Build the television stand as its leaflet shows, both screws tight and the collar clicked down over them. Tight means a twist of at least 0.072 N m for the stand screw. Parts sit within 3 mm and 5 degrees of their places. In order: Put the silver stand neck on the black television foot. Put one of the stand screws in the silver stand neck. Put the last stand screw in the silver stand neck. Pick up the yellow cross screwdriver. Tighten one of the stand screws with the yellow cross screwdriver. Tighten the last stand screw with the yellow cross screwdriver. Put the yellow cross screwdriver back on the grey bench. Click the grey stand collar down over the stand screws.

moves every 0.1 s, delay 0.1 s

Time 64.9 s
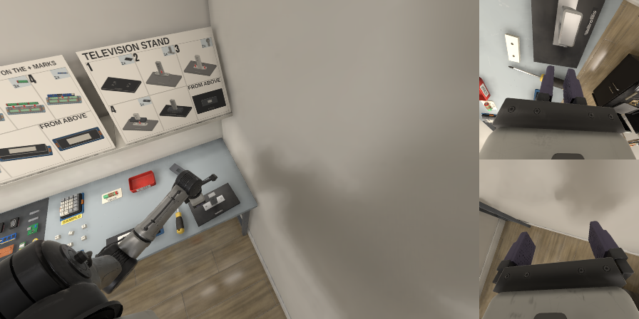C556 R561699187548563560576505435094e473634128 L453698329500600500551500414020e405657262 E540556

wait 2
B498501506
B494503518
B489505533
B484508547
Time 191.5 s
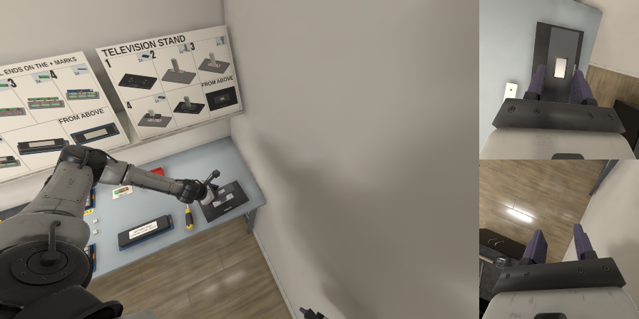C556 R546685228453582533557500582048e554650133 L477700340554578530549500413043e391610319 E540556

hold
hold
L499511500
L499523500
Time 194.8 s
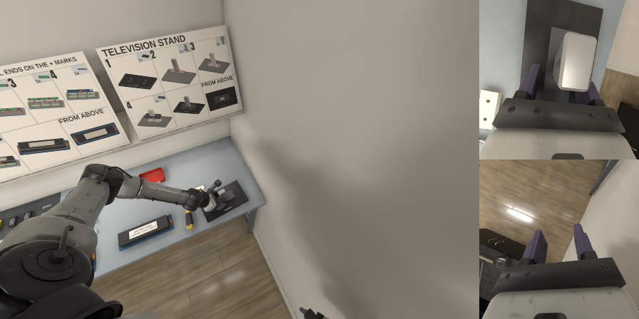C556 R546685228453582533557500582048e554650133 L477720339554578530549500413060e397624313 E540556

L490487495
L485480493
L482472490
L480467488
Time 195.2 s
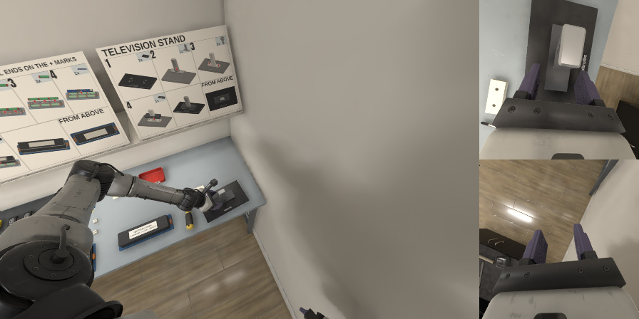C556 R546685228453582533557500582048e554650133 L471713337554578531549500413060e390618313 E540556

L480464489
L482463491
L486467492
L490472494
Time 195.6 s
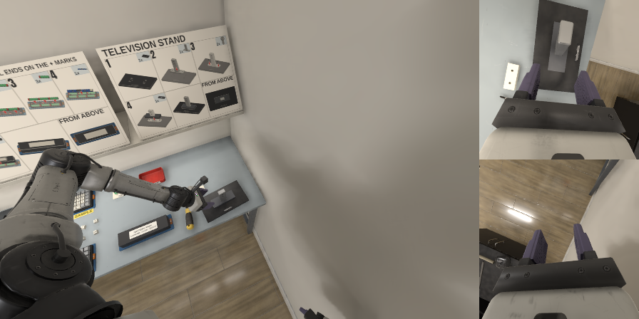C556 R546685228452582533557500582048e554650133 L464698332554578531549500413060e380605314 E540556

L494480496
L496487498
L498494499
hold
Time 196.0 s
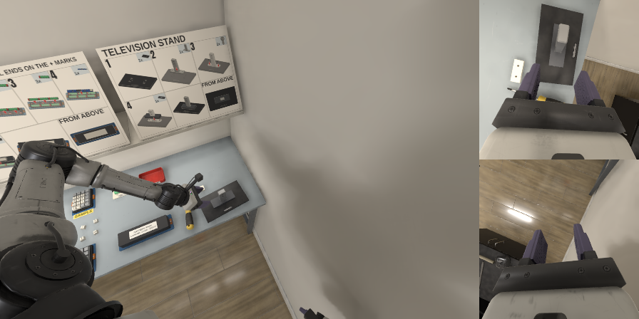C556 R546685228453582533557500582048e554650133 L462692331554578531549500413060e377599314 E540556

hold
hold
hold
hold
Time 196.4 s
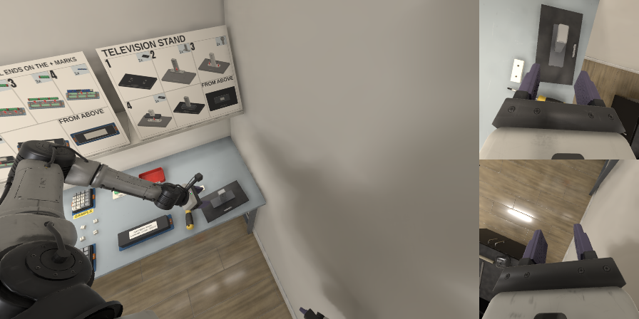C556 R546685228453582533557500582048e554650133 L462692331554578531549500413060e377599314 E540556

hold
hold
hold
hold
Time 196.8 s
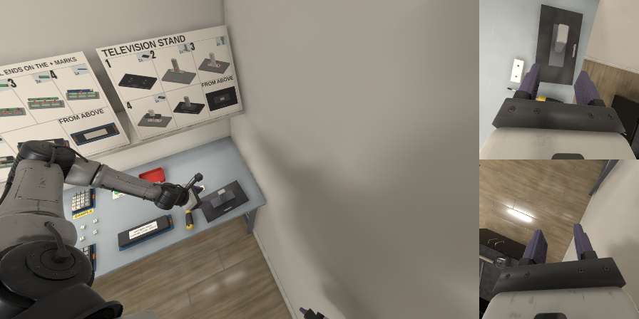C556 R546685228453582533557500582048e554650133 L462692331554578531549500413060e377599314 E540556

done
